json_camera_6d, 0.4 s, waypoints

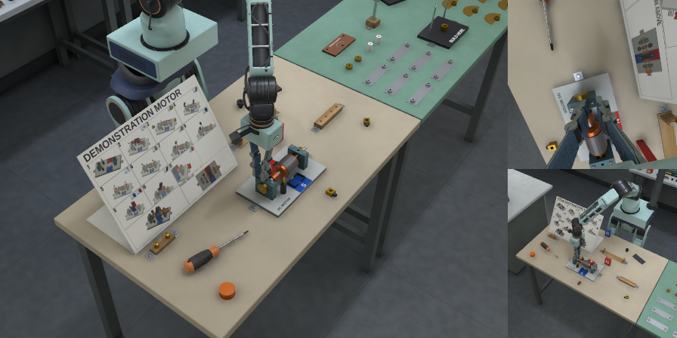R 19 6 1711, 0 71 71, -77 -45 45, 16. Base. Camera 1301, 0 -71 -71
{"arm": {"position": [0.019, 0.006, 1.711], "rotation": [-0.634, 0.545, -0.549, -0.774, -0.450, 0.446], "gripper": 0.016}, "base": [0.000, 0.000, 0.000]}

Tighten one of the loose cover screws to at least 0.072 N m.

{"arm": {"position": [0.018, 0.006, 1.711], "rotation": [0.246, 0.690, -0.681, -0.969, 0.170, -0.177], "gripper": 0.016}, "base": [0.000, 0.001, 0.000]}
